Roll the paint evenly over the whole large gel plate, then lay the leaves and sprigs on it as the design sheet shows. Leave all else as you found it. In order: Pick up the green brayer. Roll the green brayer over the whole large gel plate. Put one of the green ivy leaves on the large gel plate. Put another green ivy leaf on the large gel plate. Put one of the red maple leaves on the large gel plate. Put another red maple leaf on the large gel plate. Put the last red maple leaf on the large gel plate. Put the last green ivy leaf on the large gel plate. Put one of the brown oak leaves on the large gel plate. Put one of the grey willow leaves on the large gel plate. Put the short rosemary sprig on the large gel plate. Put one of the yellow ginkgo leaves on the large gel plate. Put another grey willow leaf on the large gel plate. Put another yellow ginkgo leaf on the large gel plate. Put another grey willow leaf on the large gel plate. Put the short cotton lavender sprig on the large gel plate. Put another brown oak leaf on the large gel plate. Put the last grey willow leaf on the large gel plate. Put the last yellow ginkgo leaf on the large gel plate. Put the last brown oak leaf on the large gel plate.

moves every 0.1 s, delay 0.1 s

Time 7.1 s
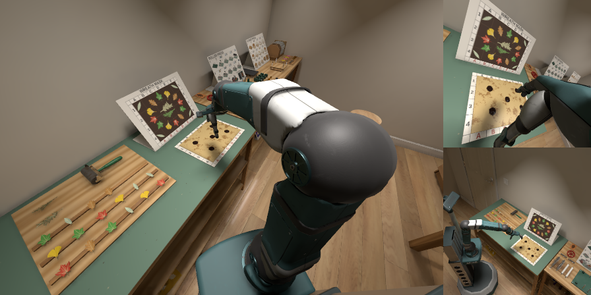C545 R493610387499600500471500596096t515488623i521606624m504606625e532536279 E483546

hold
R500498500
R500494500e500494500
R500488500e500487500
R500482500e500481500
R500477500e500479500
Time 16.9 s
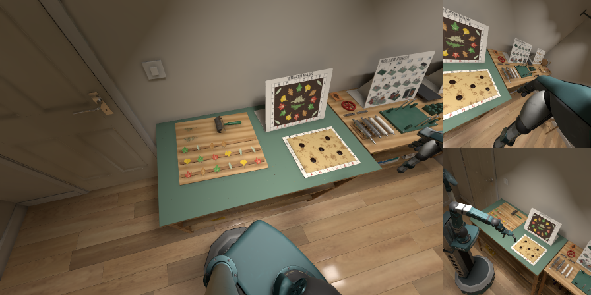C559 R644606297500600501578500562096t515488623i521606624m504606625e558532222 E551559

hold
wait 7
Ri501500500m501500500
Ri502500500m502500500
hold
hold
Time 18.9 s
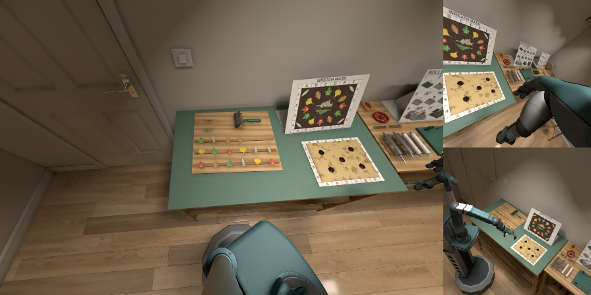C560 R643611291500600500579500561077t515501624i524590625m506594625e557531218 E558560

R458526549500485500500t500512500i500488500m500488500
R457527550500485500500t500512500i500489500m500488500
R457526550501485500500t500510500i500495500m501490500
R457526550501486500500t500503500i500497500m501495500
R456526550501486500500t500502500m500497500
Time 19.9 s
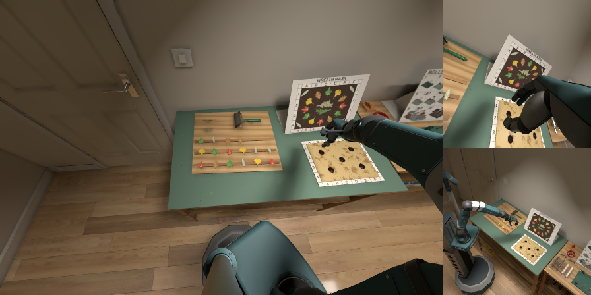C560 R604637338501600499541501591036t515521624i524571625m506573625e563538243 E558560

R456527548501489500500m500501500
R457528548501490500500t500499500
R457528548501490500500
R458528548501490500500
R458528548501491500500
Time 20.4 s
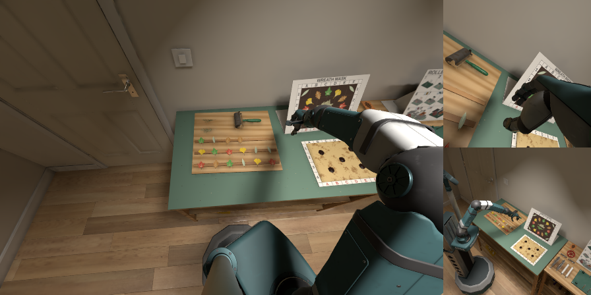C560 R583652363501600499522501597039t515520624i524574625m507574625e562549263 E558560

R458529547501491500500
R458529547501492500500
R459528547501492500500
R459528547501493500500
R459528547501493500500
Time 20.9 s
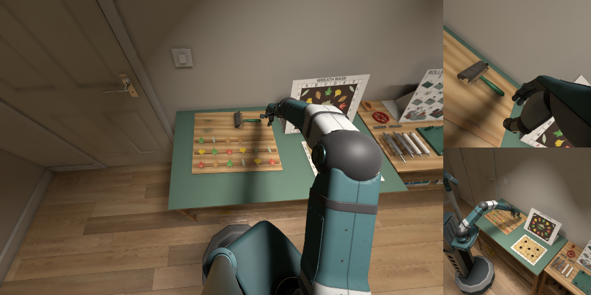C560 R563667387502600499507501600040t515519624i524574625m507574625e556569283 E558560

R461527545502494500500
R468522536502495500500
R477516526501496500500
R487508514
hold
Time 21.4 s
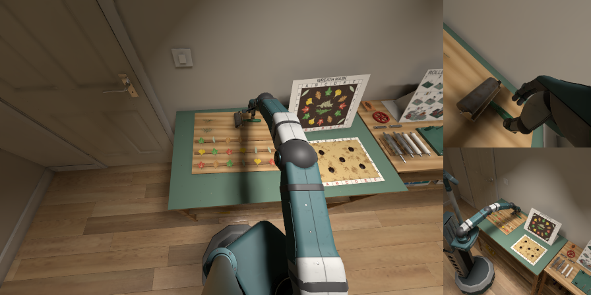C560 R545679407503600499496501600040t515519624i524574625m507574625e549598295 E558560

R499499501
R500499500501500500500
hold
hold
R500512500
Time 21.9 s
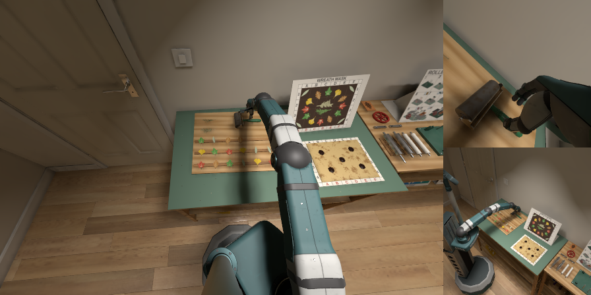C560 R544680409503600500496500600040t515519624i524574625m507574625e549600296 E558560

R501525500
R501531500
R501528500501500500500
R500520500
R500514499
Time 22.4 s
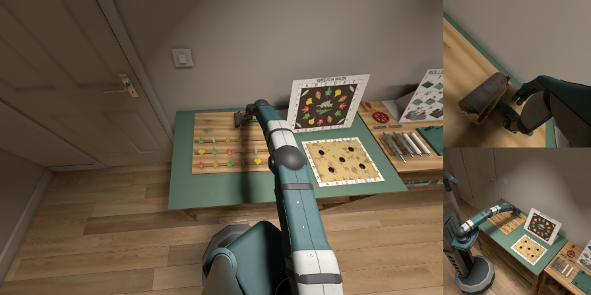C560 R544691409503600500496500600040t515519624i524574625m507574625e549608297 E558560

R500507500
hold
hold
R500498500
R500495499t500505500i500495500m500495500
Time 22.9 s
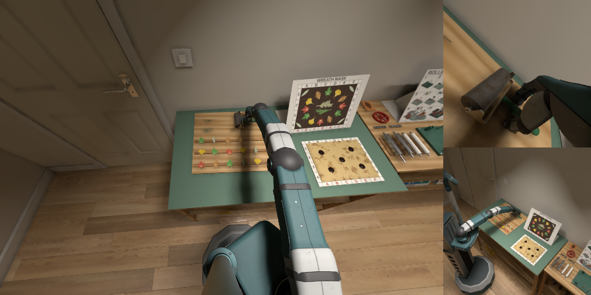C560 R544694409503600501496500600040t515519624i524574625m507574625e549611297 E558560

R500494500
Rt500505500m500495500
Rt500504500i500495500m500495500
Rt500504500m500495500
Rt500504500i500495500m500495500
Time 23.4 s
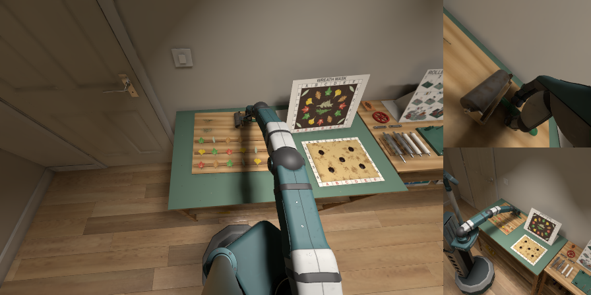C560 R544693409503600501496499600029t515525624i524569625m507568625e549609297 E558560

Rt500504500i500495500m500495500
Rt500504500i500495500m500495500
Rt500504500i500495500m500495500
Rt500505500i500495500m500495500
Rt500505500i500495500m500500499
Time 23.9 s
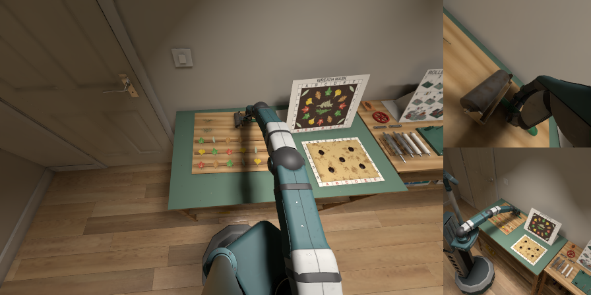C560 R544693409503600501496499600016t515530624i524561625m507561625e549609297 E558560

Rt499500500i500495500m500501500
Rt500508498i499496499m499495498
Rt501517494i498492496m499490496
Rt502524491i498489495m499488495
hold
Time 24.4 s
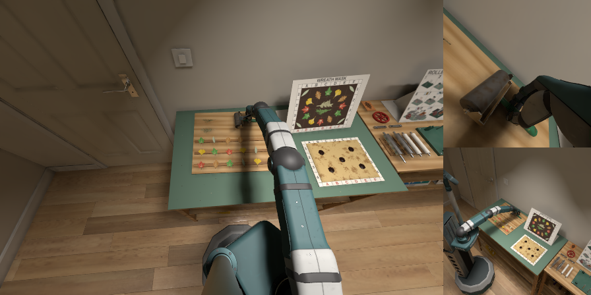C560 R544693409503600501496499600012t515532625i524558626m506559625e549609297 E558560

Rt503523491i498489496m499489495
hold
hold
hold
hold
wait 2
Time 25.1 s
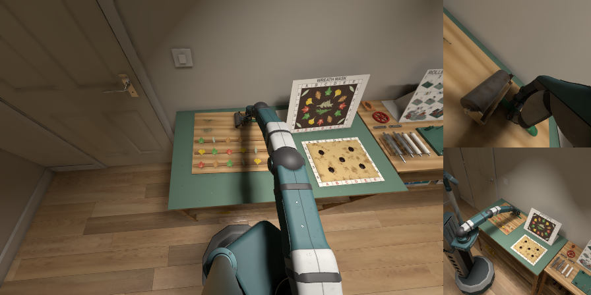C560 R544693409503600501496499600010t515533624i524558625m505559625e549609297 E558560

R500492500
R500484500
R500471500
R500464499
R500473499
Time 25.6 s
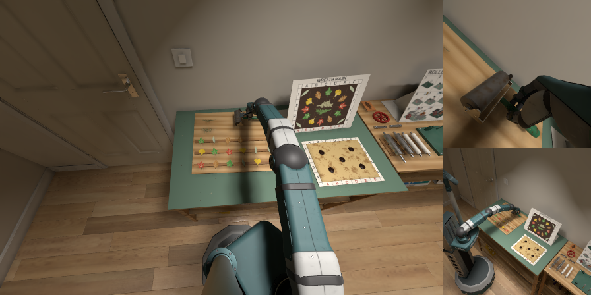C560 R544685409503600501496499600010t516533624i524558626m505559625e549605296 E558560

hold
hold
Rt501522492i498488495
R499497498
R497490494
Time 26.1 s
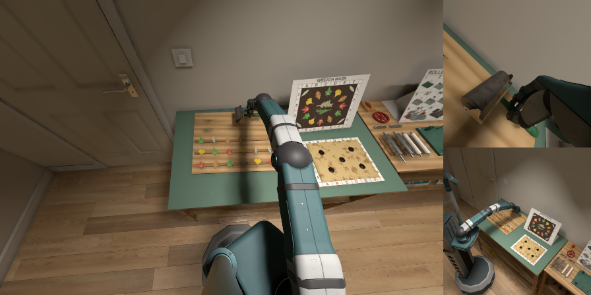C560 R545680409503600501496499600010t515533624i524558625m505559625e549600296 E558560

R493484487500498500500
R486485470500496499500
R480490452500493498500
R476493442500492497500
R475495439500491497500
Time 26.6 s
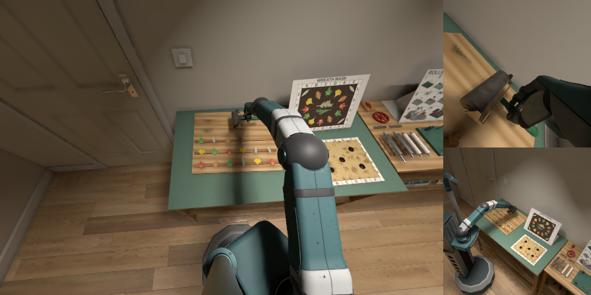C560 R538675394505600502489499599010t515533624i524558625m505559625e546581290 E558560

R474497438500491497500
R473497438499490497500
R473497438499490497500
R473499438500489497500
R473500438500489497500
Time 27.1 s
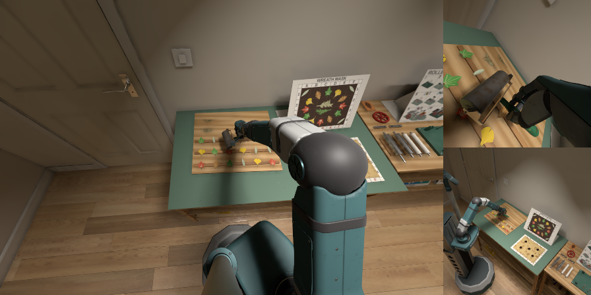C560 R525673362510599505472498596010t515533624i524558625m505559625e541559274 E558560

R472500438499488497500
R472501439499488497500
R474502442500488498500
R478501452500489498500
R483501464500492499500
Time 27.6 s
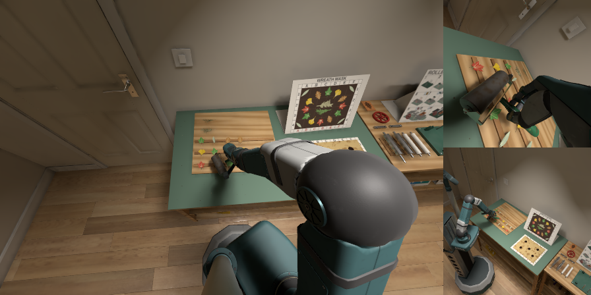C560 R513674331514599509452499588010t515533624i524558625m505559625e536547260 E558560

R489501480499495499500
R494500492499498500500
hold
hold
hold
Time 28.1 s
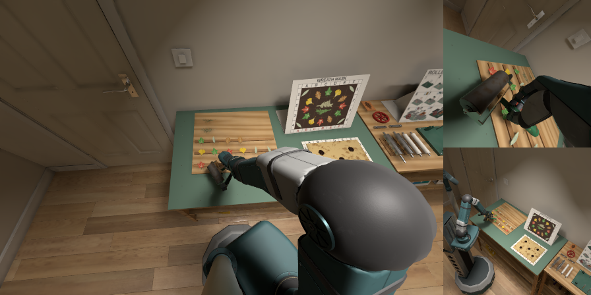C560 R509674324515598509447500585010t515533624i524558625m505559625e534545256 E558560

R500500500
hold
R500500499
R499500499
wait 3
B500500498
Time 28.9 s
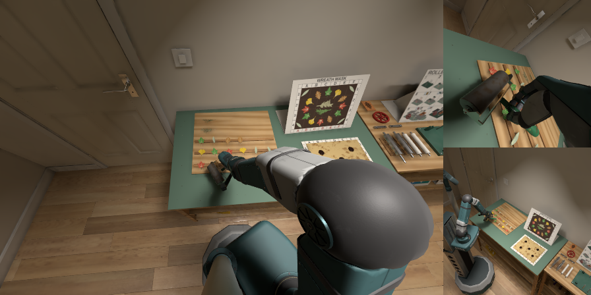C560 R509674324515598509447500585010t515533624i524558625m505559625e534545256 E558560

B499500487
B498500471
R501499500 B496500455
B495500442
B494500433
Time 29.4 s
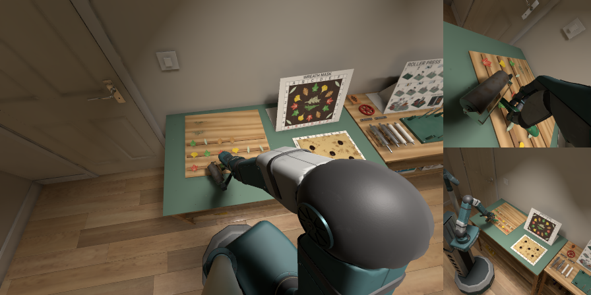C560 R509674324515598509447500585010t515533624i524558625m505559625e534545256 E558560

B494500428
R501500500i497488495m501490496 B494500428
B495500431
R500499499 B495500438
B496500449
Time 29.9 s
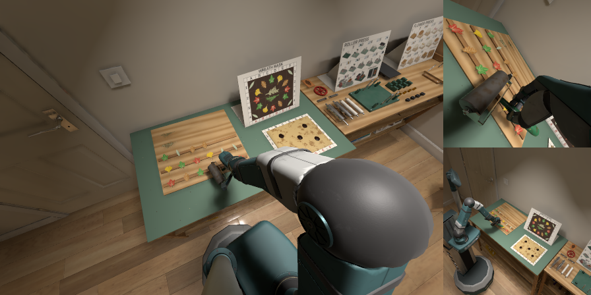C560 R509674324515598509447500585010t515533624i523558625m507559625e534545256 E558560

R499499499 B497500464
B498500481
R499499500 B502500494
R498499500 B510500500
B522500502
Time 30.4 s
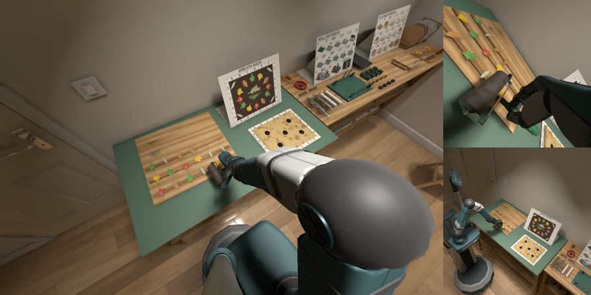C560 R509674325515598509447500585010t515533624i523558625m508559625e535545257 E558560

B533500502
R501500500 B544500502
B552500502
B559500502
B564500501
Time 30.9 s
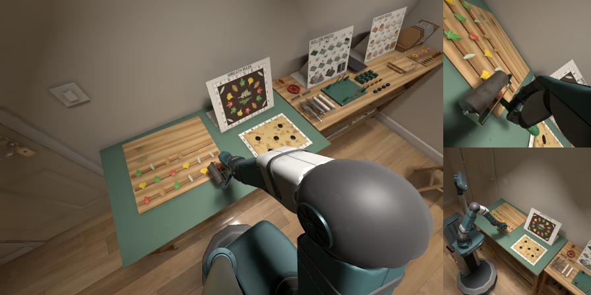C560 R509674324515598509447500585010t515533624i523558625m508559625e532545255 E558560

B568500501
B569500501
B567500501
B564500501
B558500501
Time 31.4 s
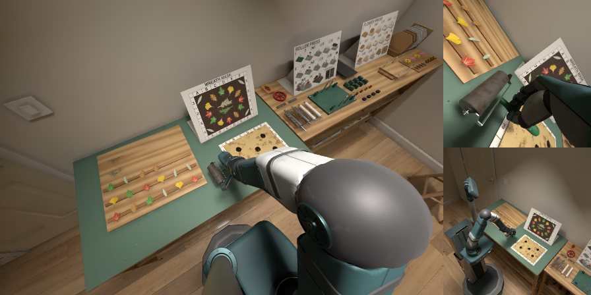C560 R509674324515598509447500585010t515533624i523558625m508559625e531545254 E558560

B550500501
B541500501
B531500500
B520500500
B509500500
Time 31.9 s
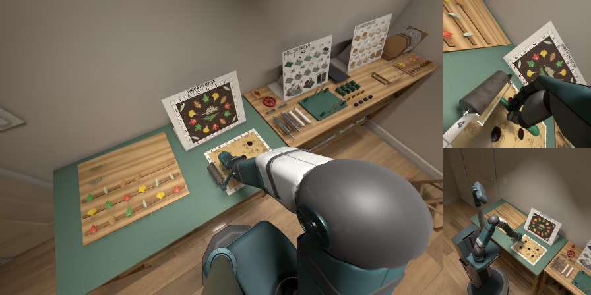C560 R509674324515599509447500585010t515533624i523558625m508559625e532545255 E558560

hold
hold
hold
hold
R508499501500502500500 B500500500
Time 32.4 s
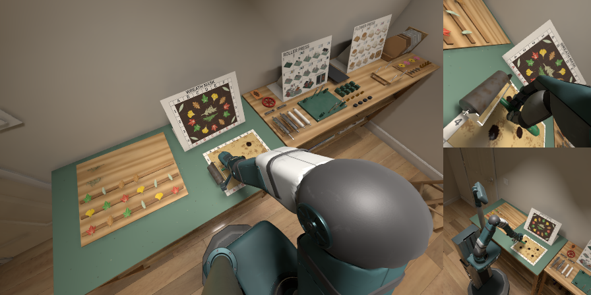C560 R509674324515598509447500585010t515533624i523558625m508559625e534545256 E558560

R515500502500503500500
R516507502500503500500
R513515502500502500500
R508518501
R503515501
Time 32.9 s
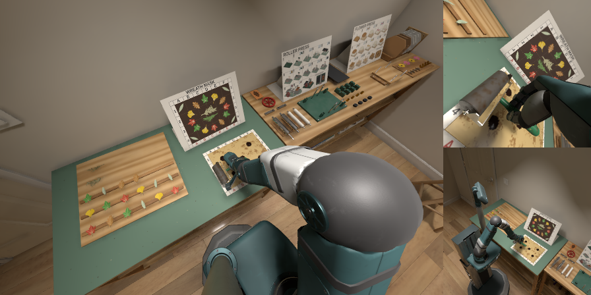C560 R516679325516598509451500587010t515533624i523558625m508559625e535547261 E558560

R501508500500500500500t503523491i499489496m498490496
hold
R500500499
hold
R500500500
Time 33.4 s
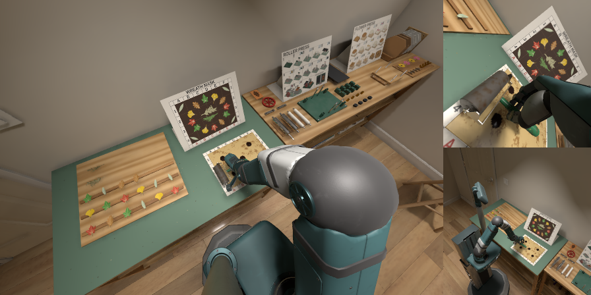C560 R516682325516598509451500587010t515533624i524558625m506559625e535549263 E558560

R503505501
R507510503501500499500
R512514506502500498500
R518513510502500497500
R530506518503500495500
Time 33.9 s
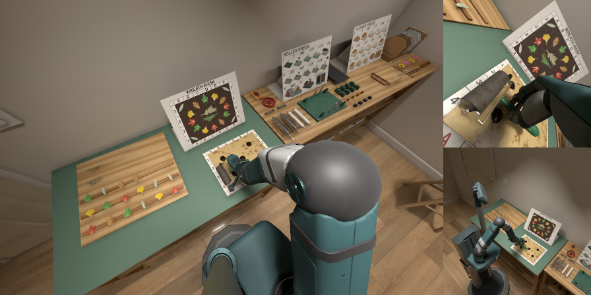C560 R520687327518598510451500587010t515533624i524558625m506559625e535552266 E558560

R543498525505500492500
R554494530506500490500
R559493533506500489500
R562493535507500488500
R563493535507500488500
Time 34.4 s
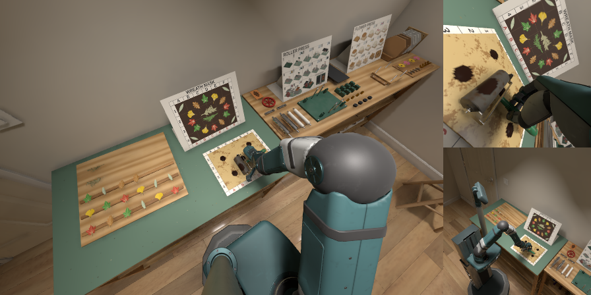C560 R545685342533592519451500587010t515533624i524558625m506559625e545555271 E558560

R563493534507500488500
R561493533507500488500
R552494528507500489500
R541494522506500491500
R524490512
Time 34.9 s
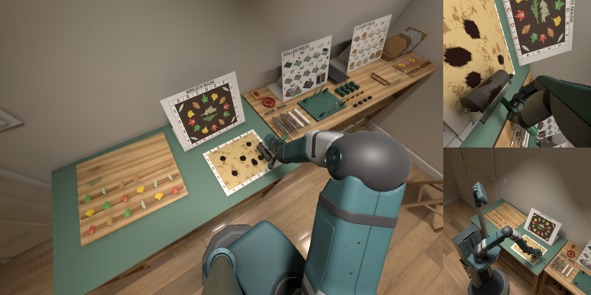C560 R574682359551581529451500587010t515533624i524558625m506559625e558560276 E558560

R508486505
R495489505499500501500
R487497507498500503500
R482507502498500504500
R478514493498500505500t502522492i497488495m499489495
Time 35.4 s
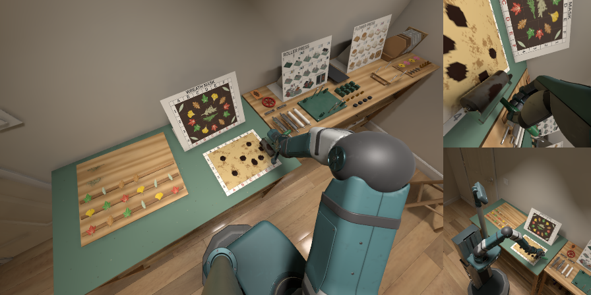C560 R575679363551581529451500587010t515533624i524558625m506559625e559560275 E558560

R468512483496500507500
R457507476495500509500
R447504470494500510500
R441505466494500511500
R439506465494500511500
